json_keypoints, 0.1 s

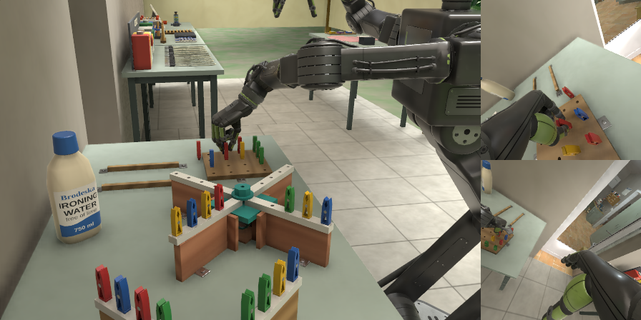R 353 -383 383, 0 0 -100, 100 0 0, 96, tips 15 -12 123, 21 106 124, 4 106 125, -13 107 122, -28 104 102. L 563 -59 50, 1 -1 -100, -98 -22 -1, 0, tips 15 -36 124, 16 -58 125, 7 -44 74, -10 -40 65, -21 -39 59. Base. Camera 506 1062 464, 1 -93 -38, -100 -2 0
{"right": {"points": [353.1, -383.6, 502.9, 294.6, -383.3, 383.2, 410.6, -383.3, 382.7], "thumb": [14.9, -12.1, 123.1], "index": [21.1, 105.7, 124.2], "middle": [3.9, 106.3, 125.3], "ring": [-12.5, 106.7, 121.6], "little": [-28.2, 104.4, 102.2]}, "left": {"points": [561.8, -57.8, 169.7, 553.4, -60.8, 49.6, 572.9, -56.4, 49.8], "thumb": [15.0, -36.0, 124.1], "index": [15.8, -57.8, 125.2], "middle": [6.5, -43.6, 73.5], "ring": [-9.7, -40.1, 65.4], "little": [-21.3, -39.0, 58.8]}, "base": [0.0, 0.0, 0.000]}

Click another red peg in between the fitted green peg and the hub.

{"right": {"points": [353.2, -383.6, 502.9, 294.6, -383.4, 383.2, 410.6, -383.4, 382.6], "thumb": [14.9, -12.0, 123.1]}, "left": {"points": [561.9, -57.9, 171.5, 553.5, -60.9, 51.4, 573.0, -56.4, 51.6], "thumb": [17.0, -53.0, 117.1], "index": [18.8, -40.8, 118.2], "middle": [6.5, -43.5, 70.9], "ring": [-9.7, -39.9, 62.9], "little": [-20.3, -38.8, 56.1]}}
